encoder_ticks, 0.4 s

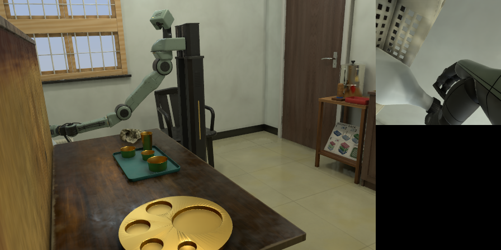R joints 2 41 42 -93 -38 9, 881 -214 687, 22 -97 -7, 97 23 0, 58, tips 20 14 148, 31 95 150, 8 88 149, -13 49 73. Torso joints 364. Base. Camera 719 1914 1185, -37 -89 -25, -92 40 -5
2069,2517,2530,990,1615,2147,58,20,14,148,31,95,150,8,88,149,-13,49,73,364,0,0,2048

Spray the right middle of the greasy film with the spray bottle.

2069,2502,2610,1074,1613,2040,42,20,21,148,31,89,150,8,86,149,-14,50,70,364,0,0,2048
